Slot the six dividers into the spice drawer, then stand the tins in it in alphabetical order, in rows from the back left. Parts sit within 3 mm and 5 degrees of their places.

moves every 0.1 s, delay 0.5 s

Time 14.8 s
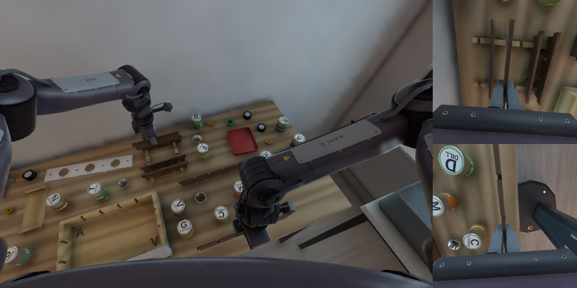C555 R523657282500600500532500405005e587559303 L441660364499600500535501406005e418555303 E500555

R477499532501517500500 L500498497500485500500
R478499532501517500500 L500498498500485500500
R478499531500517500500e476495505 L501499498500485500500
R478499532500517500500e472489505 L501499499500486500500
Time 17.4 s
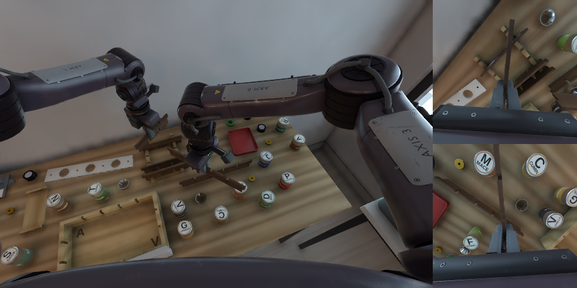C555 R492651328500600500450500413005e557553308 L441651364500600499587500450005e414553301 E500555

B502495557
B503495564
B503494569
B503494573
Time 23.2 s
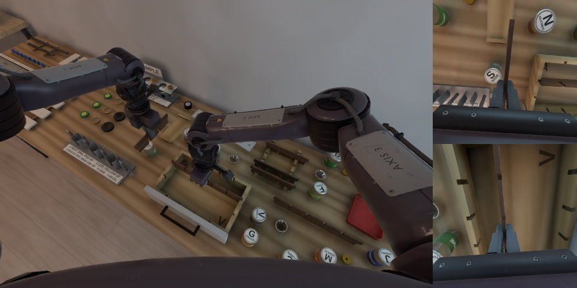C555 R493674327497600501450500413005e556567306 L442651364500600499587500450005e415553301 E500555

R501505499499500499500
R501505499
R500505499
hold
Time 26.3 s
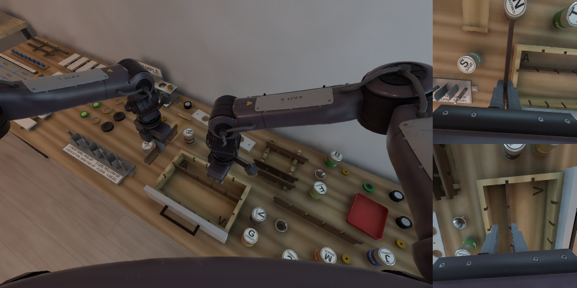C555 R510656322500600500450500413022e575555306 L454651349500600499587500450005e408553298 E500555

R548499483 L512498485
R548500482 L510499487
R548500482500501500500e536494462 L507500489
R548500482 L505500491
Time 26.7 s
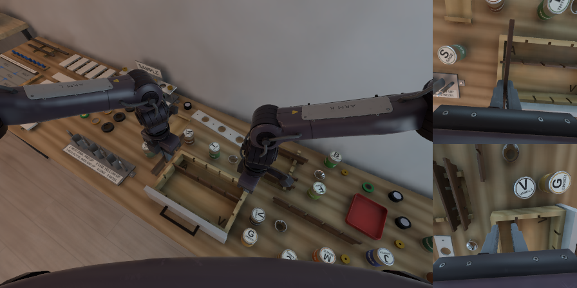C555 R531657314500600501449501414022e595553299 L461652339500600499587500450005e407554298 E500555

R546501483
R546503483e525506451 L500499498
R542506484e518507456
R535510487
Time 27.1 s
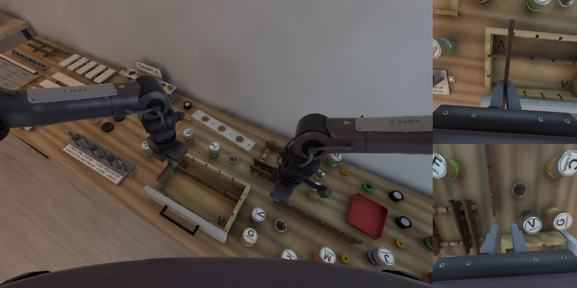C555 R553656307500600500449500414022e613551284 L466651333500600499587500450005e407554298 E500555

R523513491
R512513495
R504508498
R500502499
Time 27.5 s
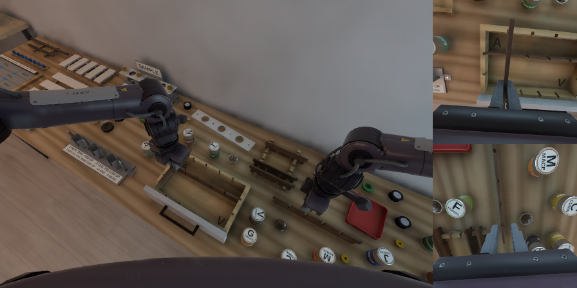C555 R571657301500600500449500414022e627551263 L467651331500600499587500450005e407555298 E500555

hold
hold
hold
hold
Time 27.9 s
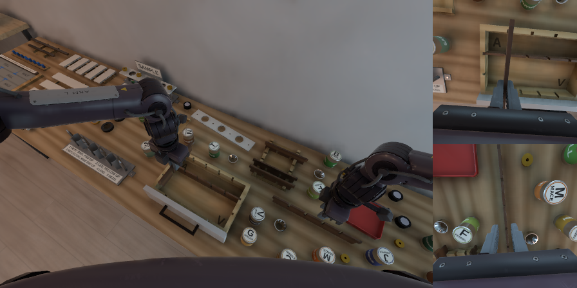C555 R585663296500600500449500414022e630552253 L467651331500600499587500450005e407555299 E500555

R498499500
R497499500
L498500499
hold
hold
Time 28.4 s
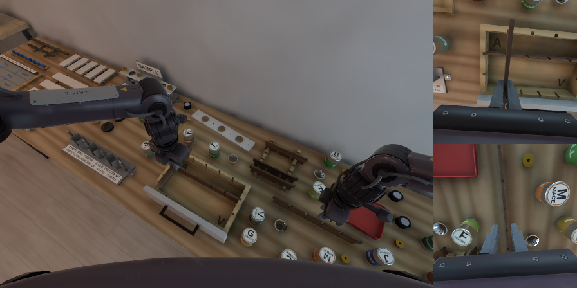C555 R585664295500600500449500414022e630553253 L467651331500600499587500450005e407555298 E500555

hold
R499506498
R499516497
R499526498
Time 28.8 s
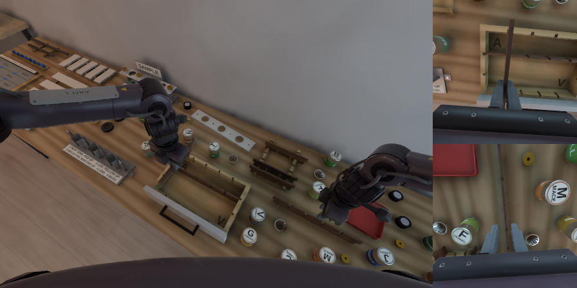C555 R585663296500600500449500414022e630553253 L467651331500600499587500450005e407555298 E500555

R499532499e493515516
R499529498e494516512
R499521498
R500512499
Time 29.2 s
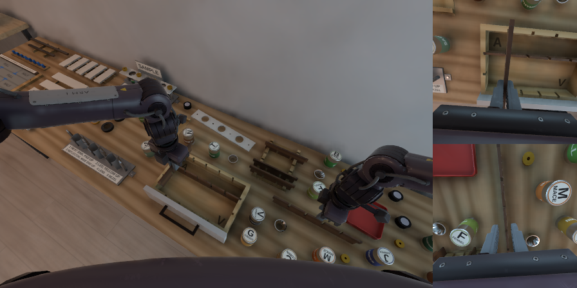C555 R585666296500600500448500414022e630553254 L467651331500600499587500450005e407555298 E500555

R499506499
hold
hold
R500499499500500500478
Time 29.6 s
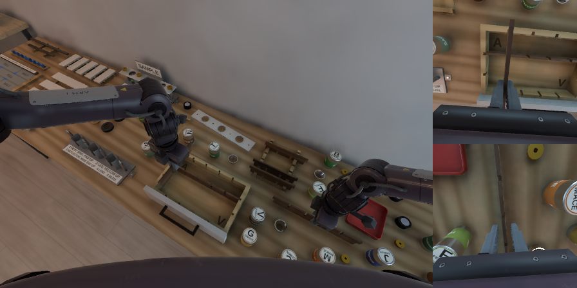C555 R585679295500600500449500414022e628558259 L467651331500600499587500450005e407555298 E500555

hold
hold
R499499499
hold
hold
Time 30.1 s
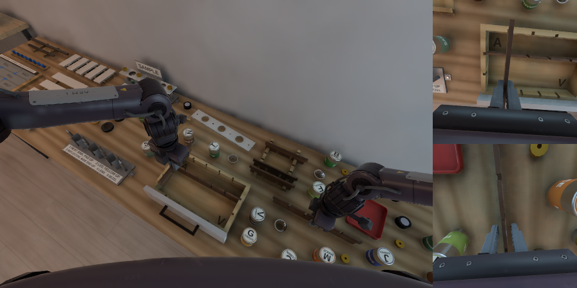C555 R585681295500600500449500414022e627560261 L467651331500600499587500450005e407555298 E500555

hold
hold
R499487499 L495499500
R499473499 L491499501
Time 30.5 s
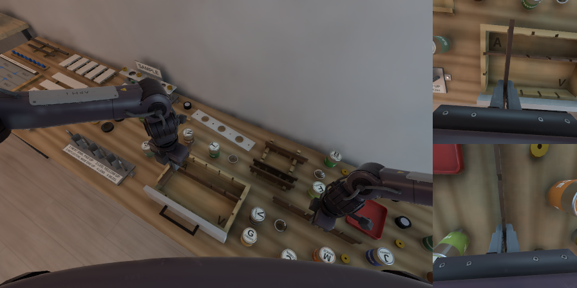C555 R585682295500600500449500414005e627560261 L467651331500600499587500450005e407555298 E500555

R499460499 L487499501
R498451499 L484499502
R491451501 L480499503
R482457503 L478500504
R467471506e493495527 L477500505
R453485509e484498548 L476500505
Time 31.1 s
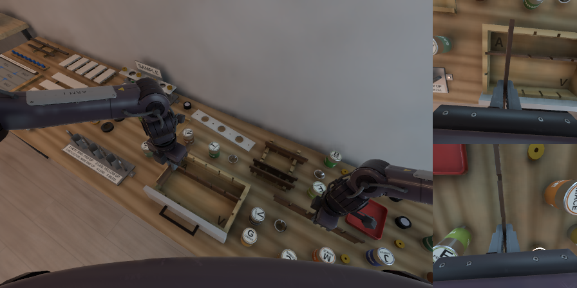C555 R585678295500600500449500414005e628558257 L466651331500600499587500450005e406555297 E500555

R448493510e475502556 L475500505
R447497510e471502555 L475500504
R447499509 L477499503
R447499509 L480498503
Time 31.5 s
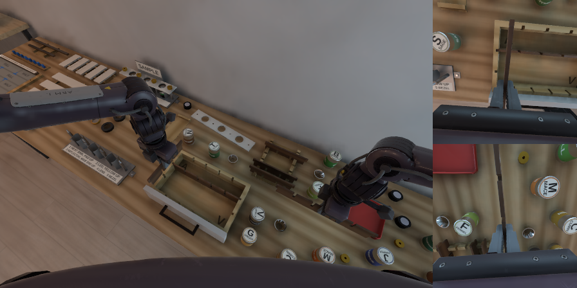C555 R581655296500600501449500414005e631553252 L457651333500600499587500450005e401554295 E500555

R448499509 L483499502
R448499509500499500500 L484499502
R448499509e452499536 L487499502
R448499510e447491533 L489499502
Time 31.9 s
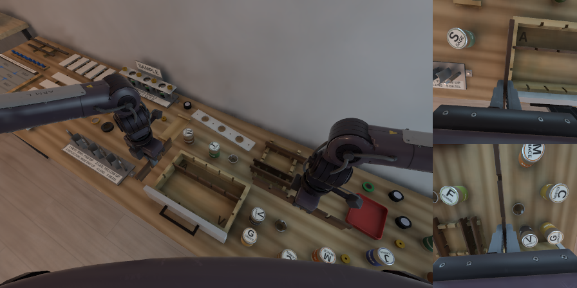C555 R560651300500600500449500414005e622553274 L447652335500600499587500450005e397553290 E500555

R449499510e449495526 L491499501e500498500
R449499509e451503519 L493499500e500498500
R449499509e451505514 Le501499502
R449501509e452507510
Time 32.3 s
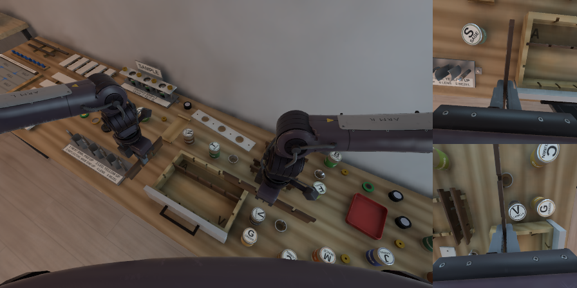C555 R536651305500600500449500414005e603556293 L439652337500600499587500450005e393553287 E500555

R450504509500499501500e452507506
R453508509e453509502 L501499499
R465518507e460511499
R479527503
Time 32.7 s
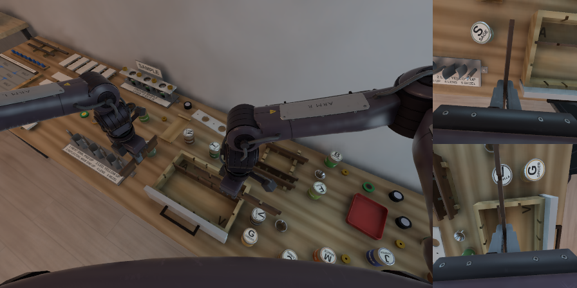C555 R513651310501600500449500414005e581555305 L435651338500600499587500450005e393552286 E500555

R492526501
R500520500
R502511499
hold
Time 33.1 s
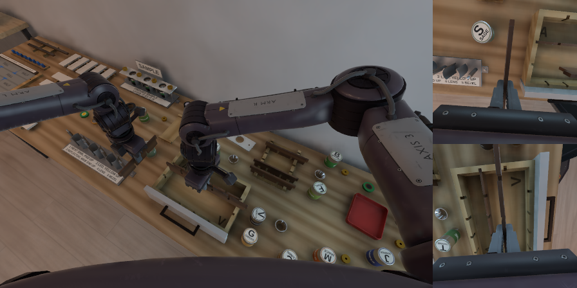C555 R491654315500600499450500413005e559558308 L435652338500600499587500450005e393552286 E500555

hold
hold
R501499499
hold
